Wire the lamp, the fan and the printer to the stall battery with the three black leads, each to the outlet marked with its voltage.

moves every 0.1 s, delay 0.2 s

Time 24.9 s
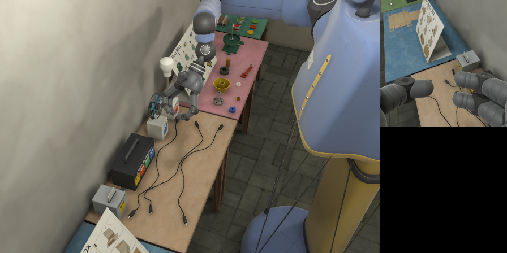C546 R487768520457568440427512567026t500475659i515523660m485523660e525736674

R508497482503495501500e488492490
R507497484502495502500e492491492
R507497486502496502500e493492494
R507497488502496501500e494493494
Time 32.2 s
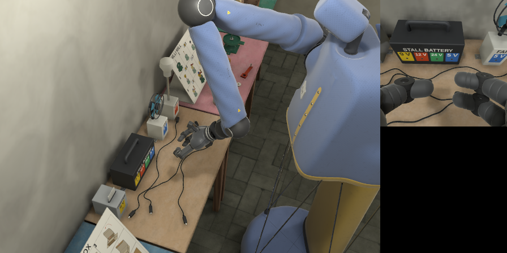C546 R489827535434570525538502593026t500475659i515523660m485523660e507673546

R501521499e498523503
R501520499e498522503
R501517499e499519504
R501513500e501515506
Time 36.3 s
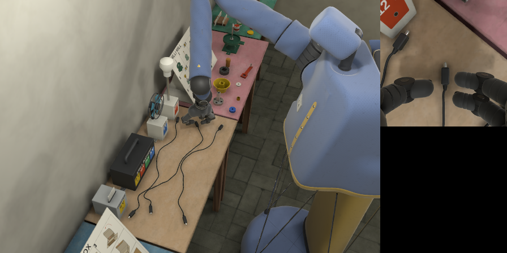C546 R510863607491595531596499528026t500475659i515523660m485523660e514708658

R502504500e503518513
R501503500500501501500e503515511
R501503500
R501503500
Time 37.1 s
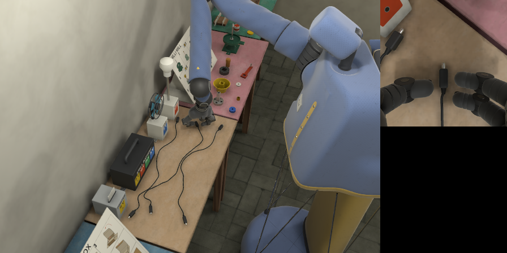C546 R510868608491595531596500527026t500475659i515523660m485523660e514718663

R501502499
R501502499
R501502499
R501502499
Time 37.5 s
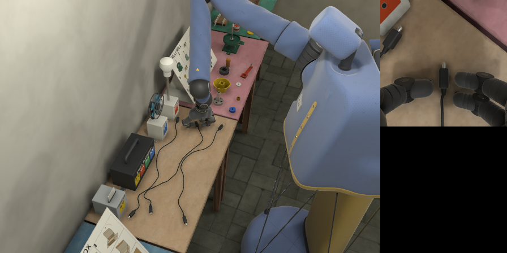C546 R510869608491595531596500527026t500475659i515523660m485523660e514719663

R501502499
R501502499
R501498499m500500501
hold
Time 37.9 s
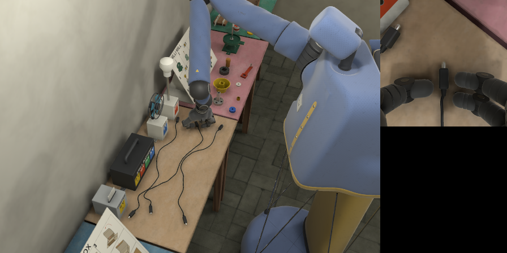C546 R510870608491595531596500527026t500475659i515523660m485523659e513720663

hold
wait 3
Rt500505500i500496500m500495500
R501500499
Ri500496500
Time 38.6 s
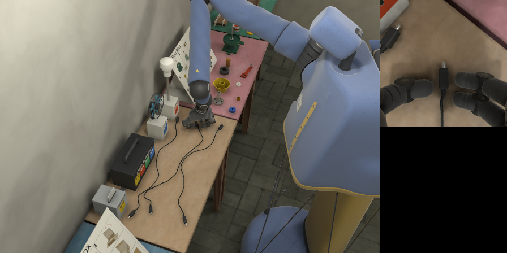C546 R510870608491595531596500527026t500475659i515523660m485523660e513720663

Rt500503500i500496500m500496500
Rt500503500i500496501m500496501
Ri500496501m500496501
Rt500503500i500495500m500496501
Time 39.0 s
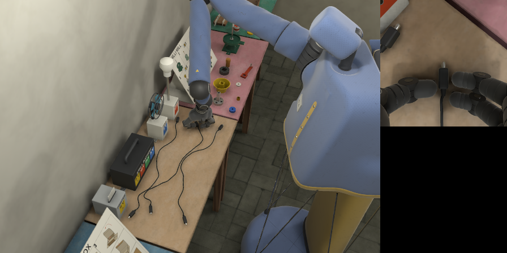C546 R510870608491595531596500527016t500480659i515519660m485518659e513720663

Rt500504500i500495500m500496501
Rt500504500i500495500m500496501
Rt500499500i500499500m500496501
Rt500502498i500497498m500498499
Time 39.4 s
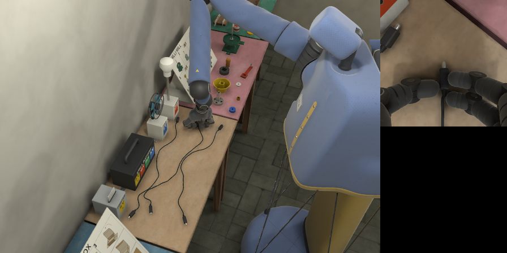C546 R511870608491595531596500527009t500483659i515514660m485514660e513720663

hold
Rt500505498m500499499
Ri500497499
hold
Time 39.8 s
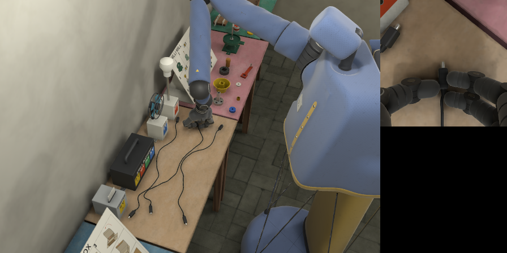C546 R511870608491595531596500527007t500483659i515513660m485512660e513720663

Ri500496499
hold
hold
hold
hold
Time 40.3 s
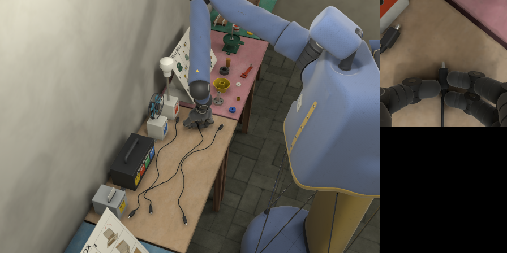C546 R510870608491595531596500527006t500484659i515514660m485512660e513720663

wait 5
R501499499
R501494499
R501488497501499500500i500496498m500497499
R502478494502494501500t500504498i500495497
R501472490505489502500i500494497m500496498
R497472484508486504500t500505498
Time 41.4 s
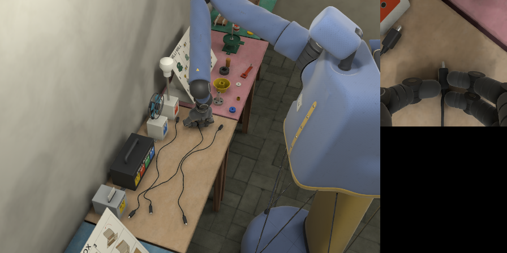C546 R511868608491594532596500528006t500485659i515514661m485512660e513719662

R490476479510485506500i500493497m500496498e476481448
R486480476510485506500t500506497m500495498
R484484474509484506500e478487443
R482492472506483504500t500507496i500492496m500495497e484483448
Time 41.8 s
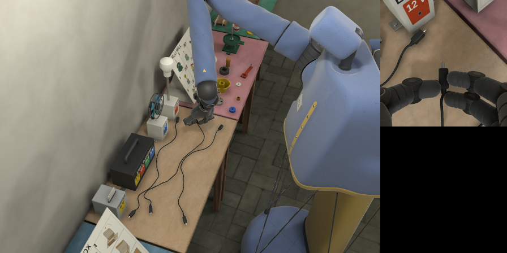C546 R507856601477589539588502548006t500485659i515514661m485512660e505708641

R480500472502482501500e493487469
R478509474498482498500t500509495i500491495m500494496e501502506
R478514480495482495500e509521543
R477514490495482494500m500493497e515525559
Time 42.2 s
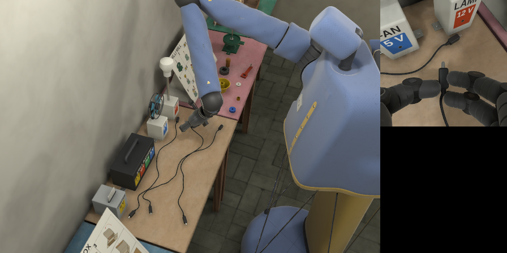C546 R499854589464586537573501569005t500485659i515514661m485511660e501704627

R478512498495483494500t500510494i500490494m500493496e520523561
R481508503496485496500e523525562
R485505505497487497500t500511494m500492496e524530560
R490502505498491498500i500489494m500492495e520528546
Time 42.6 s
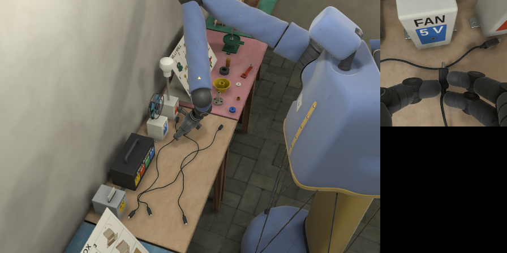C546 R490860585464590524555500583005t500485659i515514661m485511660e505711643

R494501503499495499500e514521531
R497500500499498500500t500512493i500488494m500491495
Rt500511494i500489494m500492496
hold
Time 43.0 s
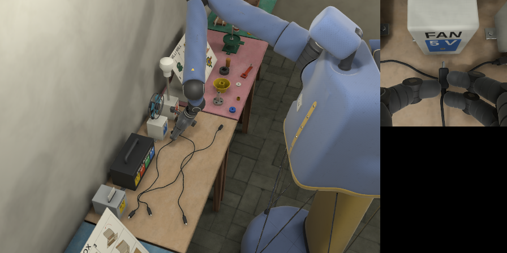C546 R484862587465592517543500590005t500485659i515514661m485511660e511720660

hold
hold
hold
hold
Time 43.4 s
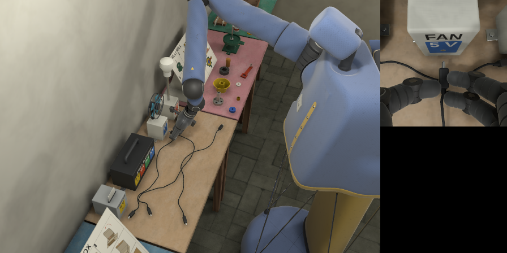C546 R484862587464592516543501590005t500485659i515514661m485511660e512721661

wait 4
R500498500500499499500
R498498501499499498500
R496498501499499497500
R496498501499499497500
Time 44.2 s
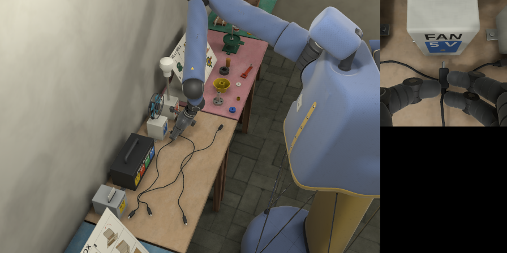C546 R484862587465592516542500591005t500485659i515514661m485511660e513721663

R496498501499499497500
R496498501499499497500
R496498500
R497498500
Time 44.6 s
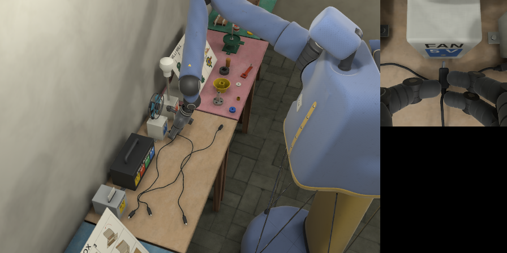C546 R482862588469594514541500591005t500485659i515514661m485511660e515721665

R497499501
R497499501
R497499501
R497498501
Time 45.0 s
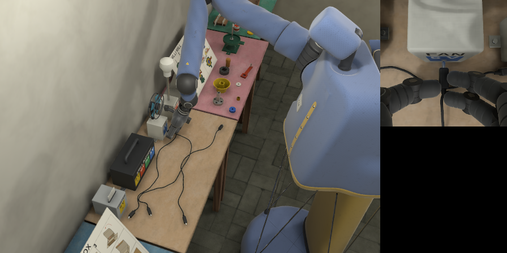C546 R480862589470595513541500591005t500485659i515514661m485511660e516721666

R496498501t500512493i500488494m500491495
R495499501t500513492i500487493m500490494
R494499501t500514491i500486492m500489493
R494499502t500515491i500485492m500488493
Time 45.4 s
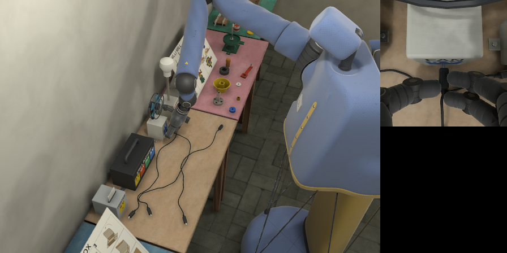C546 R479862589470595513541500591005t500485659i515514661m485511660e516721667

R493499502
R494499502
R495499501
hold
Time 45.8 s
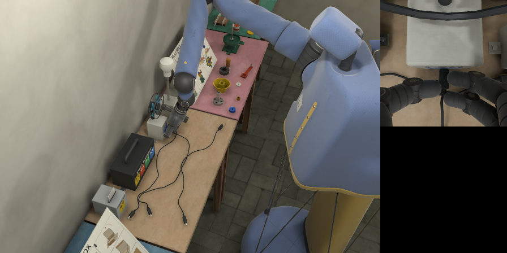C546 R477862590470595513541500591005t500485659i515514662m485511660e516722667

hold
R498499500t500513492i500487493m500490494
R501499499500500500500t500505496i500495495m500498496
Rt500494500i500505498m500508499
R502499499t500490500i500509499m500511500
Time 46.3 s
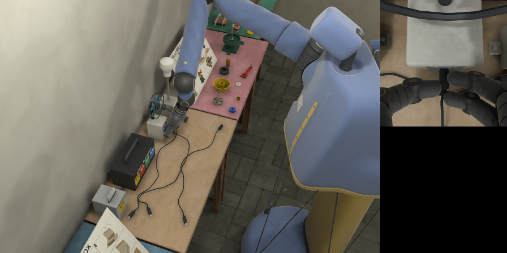C546 R477862590470594513540500591005t500485659i515514662m485511660e516722667

Rt500489501i500511499m500513501
Ri500507500m500508501
R501498499t500498500i500503500m500503500
R501498499
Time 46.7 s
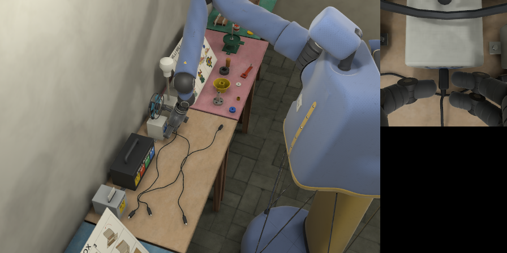C546 R478862590470595513540500591021t500477659i515521660m485520660e516722668

R504492498
R510485495501499501500e501490498
R519480487501496504500e499486493
R525479477502492506500
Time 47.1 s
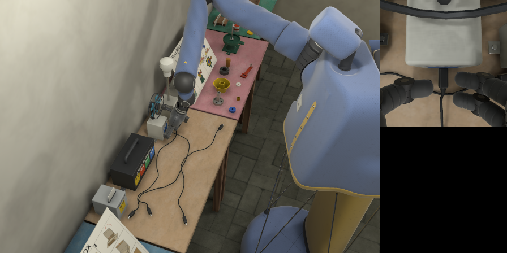C546 R479860589470595513540500591027t500475659i515524660m485524660e517720667

R525486468502487506500
R521494461502483505500
R518499459501482504500
R517500459500482504500e486507480
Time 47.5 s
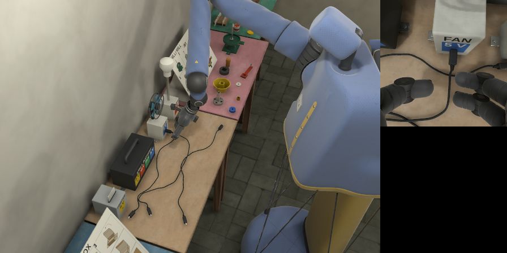C546 R488853579461591510526501597026t500475659i515524660m485524660e511716658

R518500459500481505500e486508480
R517499460500481505500e488510482
R516500459499481504500e491514488
R513500460499482504500
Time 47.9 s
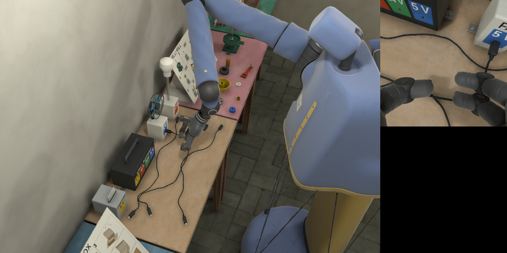C546 R495854561453588499499500600026t500475659i515524660m485524660e504718646

R509499461499481503500
R505500462498481503500
R501501463498481502500
R497500464498481501500e506523521
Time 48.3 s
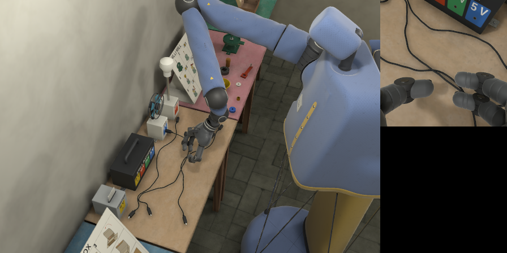C546 R499854546451586487475500597026t500475659i515524660m485524660e501722641

R491500465498480501500e508522524
R487500466499480501500
R482500467499480499500
R477500469499481499500
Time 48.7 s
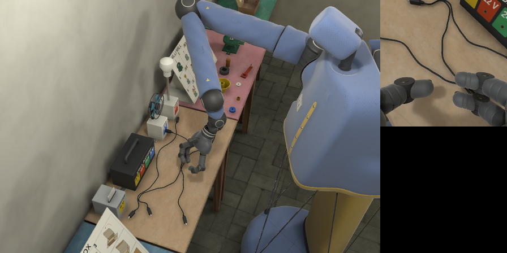C546 R497854530455585473449500586026t500475659i515524660m485524660e501730645

R472501470500481499500
R468501471501481498500
R464500472501481498500e497501494
R462501473502481498500
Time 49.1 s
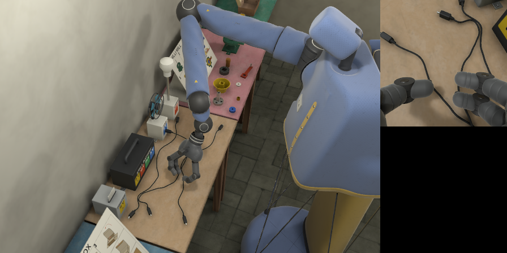C546 R487856515466586461425500566026t500475659i515524660m485524660e501736646

R461501474502481498500
R462501474502482498500
R468501478503484499500
R476501481503487500500e490494471
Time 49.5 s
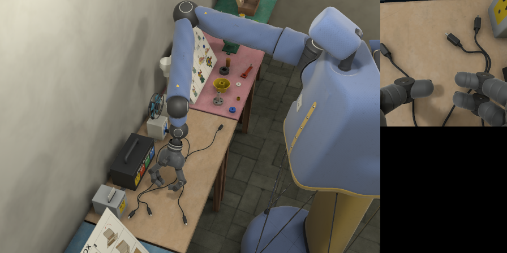C546 R470857503481588457409501542026t500475659i515524660m485524660e497735637

R480502482503488500500e491470461
R484505482503488500500e492447440
R487507483505488500500e496440429
R490508486506488500500e499451426
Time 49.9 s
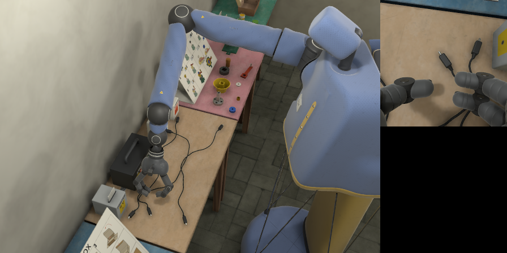C546 R460859495491590458403501522026t500475659i515524660m485524660e493722618

R494509489506489500500e502465435
R497509492505491500500e503477444
R500507494504493500500e502489459
R501504496503496501500e501496475
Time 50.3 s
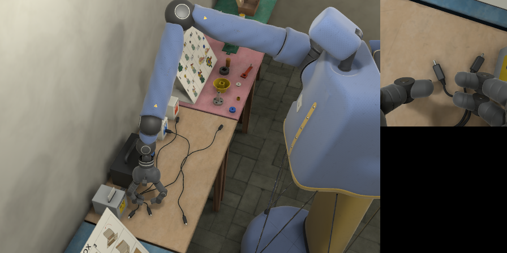C546 R456863490499593464400501505026t500475659i515524660m485524660e494705590

Re500500488
hold
R501499499500500500500
hold
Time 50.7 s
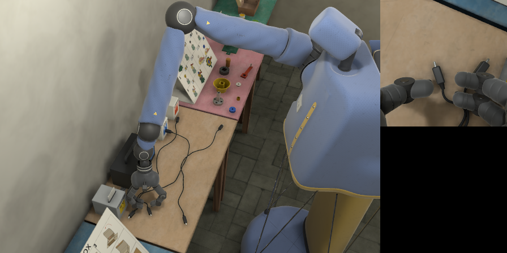C546 R456865489500595468400500500026t500475659i515524660m485524660e494702583

R501499498
R503501496
R504504495
R505507495
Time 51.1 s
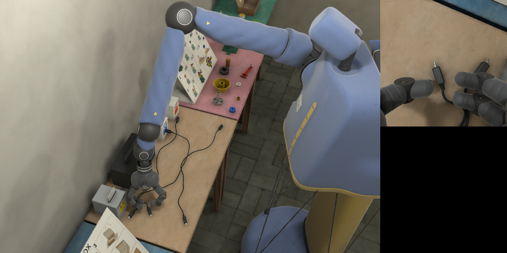C546 R456865488500595467400500500026t500475659i515524660m485524660e494703583

R504509495500501500500
R503509497
R501507499
R501503499
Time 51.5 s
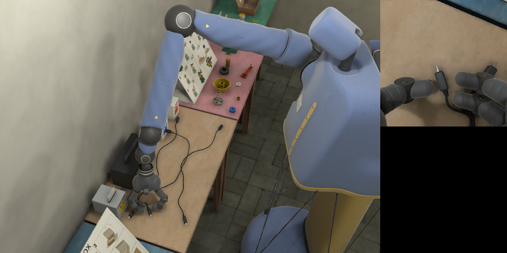C546 R457869487500595467400500501026t500475659i515524660m485524660e494705581

R501501499
Rt500504500i500498500m500498500
Rt500506500i500495500m500496500
Rt500506500
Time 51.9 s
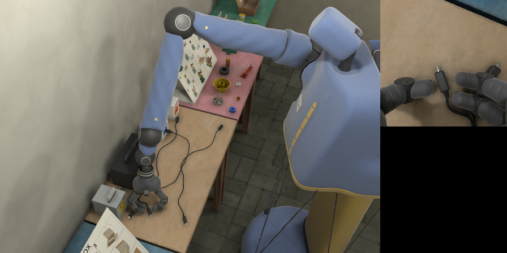C546 R457870487500595467400500501026t500475659i515524660m485523660e493707581

Ri500495500m500496501
Rt500503500i500495500m500496501
Ri500495500m500496501
Rt500503500i500495500m500495500
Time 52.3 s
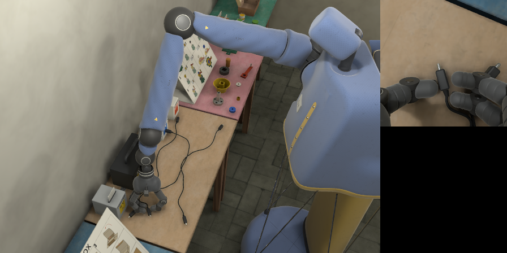C546 R457870487500595467400500501015t500481659i515519660m485519660e493707581

Rt500503500i500495500m500495500
Rt500504500i500495500m500495500
Rt500499499i500495500m500501500
Rt500504497i500496498m500497498
